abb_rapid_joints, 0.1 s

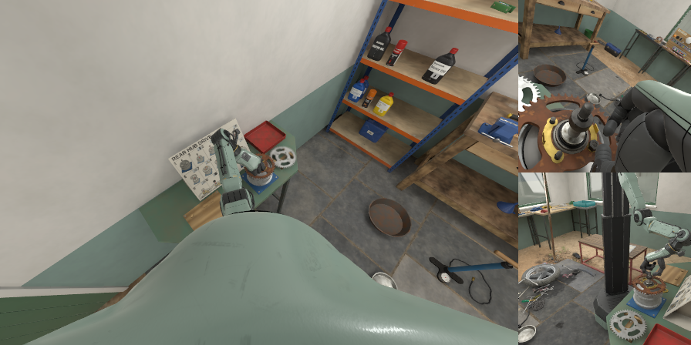R joints -13 33 58 -37 -114 129, 630 -11 158, 8 -14 -99, -53 -85 8, 5, tips 22 39 129, 24 74 131, 8 52 89, -13 48 79. Torso joints 809. Base. Head -3 58. Camera 99 -4 975, 53 -3 -85, -5 -100 0
MoveAbsJ [-13.1,33.2,57.8,-36.5,-113.6,129.4], vmax, fine, tool0;
g_MoveTo 5.0;
Set_thumb [22.2,38.9,128.9];
Set_index [23.7,73.8,130.9];
Set_middle [8.1,52.2,89.2];
Set_ring [-13.4,48.2,79.3];
Set_torso [809.0];
Set_base [0.0,0.0,0.0];
Set_head [-3.1,58.1];

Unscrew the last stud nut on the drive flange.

MoveAbsJ [-13.6,29.6,63.4,-39.3,-110.3,121.3], vmax, fine, tool0;
g_MoveTo 4.9;
Set_thumb [22.1,39.0,128.9];
Set_index [23.4,73.6,130.7];
Set_middle [8.1,52.9,88.9];
Set_ring [-13.3,48.1,79.3];
